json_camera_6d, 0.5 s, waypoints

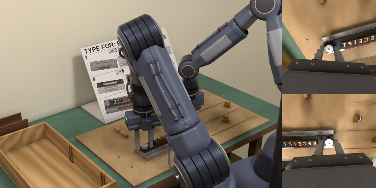R 164 112 1493, 2 90 43, 77 -29 57, 33. L 10 165 1391, 2 90 43, 96 -14 24, 33. Base. Camera 803, -2 -90 -43
{"right": {"position": [0.164, 0.112, 1.493], "rotation": [-0.641, -0.319, 0.698, 0.767, -0.294, 0.570], "gripper": 0.033}, "left": {"position": [0.010, 0.165, 1.391], "rotation": [-0.273, -0.413, 0.869, 0.962, -0.136, 0.237], "gripper": 0.033}, "base": [0.000, 0.000, 0.000]}

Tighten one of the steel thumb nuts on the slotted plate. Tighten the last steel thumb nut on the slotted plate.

{"right": {"position": [0.164, 0.112, 1.493], "rotation": [-0.950, 0.155, -0.271, -0.311, -0.405, 0.860], "gripper": 0.033}, "left": {"position": [0.010, 0.165, 1.391], "rotation": [-0.994, -0.027, 0.104, 0.105, -0.432, 0.896], "gripper": 0.033}, "base": [0.000, 0.000, 0.000]}
